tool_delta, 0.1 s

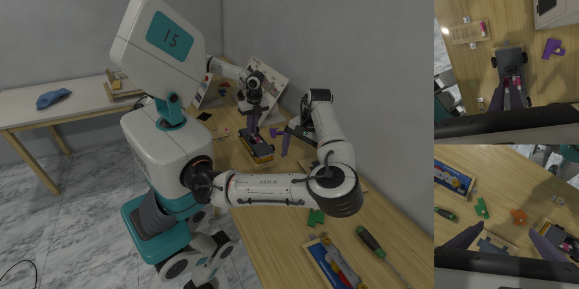R 274 573 555, 0 100 0, -61 0 79, 128. L 136 630 831, -1 100 0, 95 1 32, 13. Base. Camera 1506, -3 65 76, 100 5 0

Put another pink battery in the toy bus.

R500501500500500500500 L485509510499499500487 B500500500
